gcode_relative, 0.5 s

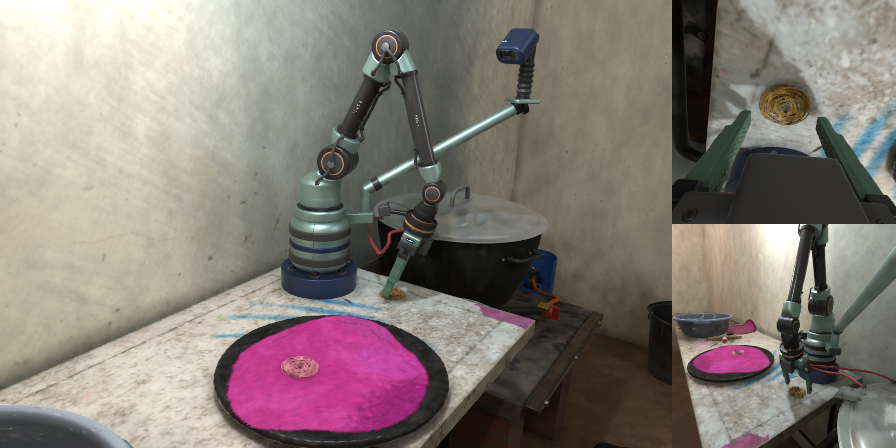R 82 152 31, -16 -30 -94, 88 -47 0, 74. Camera 1248 -164 558, -94 15 -31, 15 99 2

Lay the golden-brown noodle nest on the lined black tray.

G91 G1 X0.6 Y-0.4 Z-15.2
